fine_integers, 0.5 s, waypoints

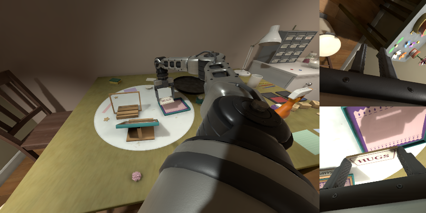R 365 -565 90, -26 12 -96, -65 -76 8, 89. L 410 442 165, 38 50 -78, 24 76 60, 24. Base. Head -57 38. Camera 87 -72 465, 43 -66 -62, -84 -55 0
36539,-56540,8969,-28921,10852,4494,8913,40956,44195,16502,5127,26592,8543,2405,0,0,0,-9901,6657

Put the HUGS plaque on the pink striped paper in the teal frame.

33643,-62406,5968,-27977,9933,5436,8595,40969,44201,16490,5125,26597,8546,2405,0,0,-1,-9888,6657
